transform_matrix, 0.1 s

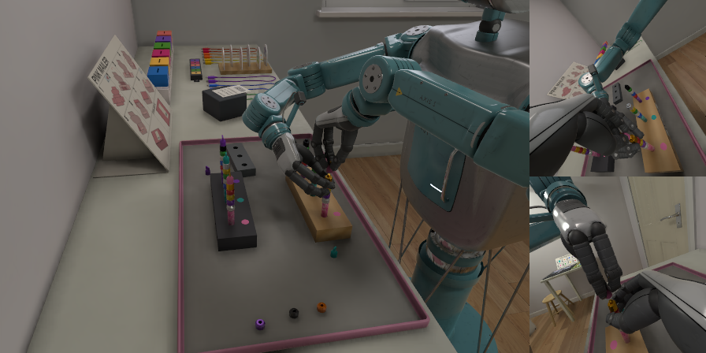R 434 78 120, -77 40 -50, 47 88 0, 8, tips 15 36 124, 23 58 125, 6 60 125. L 434 84 173, 0 0 -100, -44 90 0, 1, tips 16 -39 123, 24 -55 126, 6 -55 125. Base. Camera 686 693 547, -17 -83 -54, -98 18 3
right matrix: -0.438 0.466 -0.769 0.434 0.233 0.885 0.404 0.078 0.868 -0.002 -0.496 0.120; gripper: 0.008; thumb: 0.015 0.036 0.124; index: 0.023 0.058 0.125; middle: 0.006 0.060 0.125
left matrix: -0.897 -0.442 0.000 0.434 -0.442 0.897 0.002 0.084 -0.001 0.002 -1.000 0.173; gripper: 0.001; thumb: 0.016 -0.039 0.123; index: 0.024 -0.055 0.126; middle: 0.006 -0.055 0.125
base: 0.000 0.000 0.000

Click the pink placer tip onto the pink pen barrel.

right matrix: -0.437 0.466 -0.769 0.434 0.234 0.885 0.403 0.078 0.868 -0.004 -0.496 0.120; gripper: 0.000; thumb: 0.017 0.055 0.117; index: 0.022 0.051 0.122; middle: 0.006 0.049 0.120
left matrix: -0.897 -0.442 0.000 0.434 -0.442 0.897 0.002 0.082 -0.001 0.002 -1.000 0.171; gripper: 0.000; thumb: 0.016 -0.044 0.122; index: 0.024 -0.052 0.125; middle: 0.006 -0.053 0.124
